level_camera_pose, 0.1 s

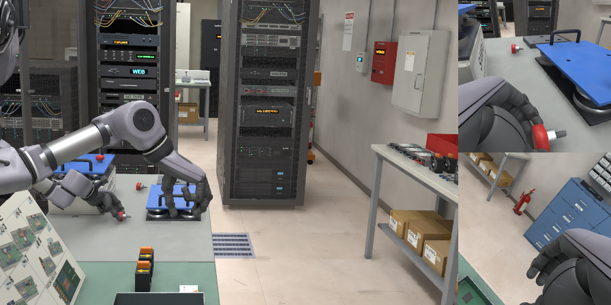R -79 366 998, 0 100 0, 95 0 31, 31, tips 15 24 125, 22 69 125, 5 69 125, -11 40 66, -27 37 59. L -366 645 1681, 58 81 3, 5 0 -100, 27, tips 14 -25 124, 22 -67 125, 5 -67 125, -11 -40 61, -27 -38 55. Base. Camera 668, 1 23 97, 100 -4 0
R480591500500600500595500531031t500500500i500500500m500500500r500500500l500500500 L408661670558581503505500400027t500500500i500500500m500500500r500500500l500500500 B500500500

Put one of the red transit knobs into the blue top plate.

R480591500500600500595500532031i500501500r500500499 L408658670558581503505500400012t506461483i498522492m500519492r500500498l500499498
